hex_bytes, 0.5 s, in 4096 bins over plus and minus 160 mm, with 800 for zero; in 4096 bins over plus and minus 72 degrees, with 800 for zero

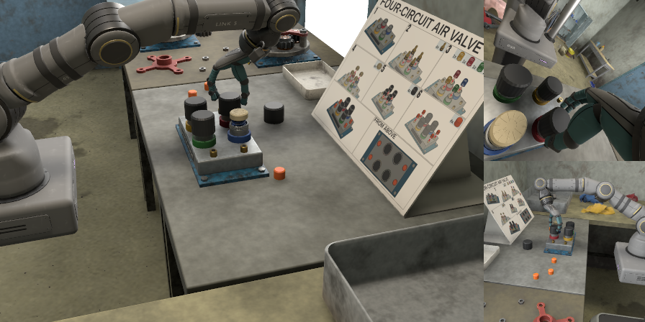R -36 461 1096, 0 100 0, -88 0 47, 54, tips 13 6 105, 20 73 106, 6 73 106. Base. Camera 562, -1 49 87, 100 2 0

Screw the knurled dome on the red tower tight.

8008048087FF8008286C380082F8008007CA8008007BE800800800800
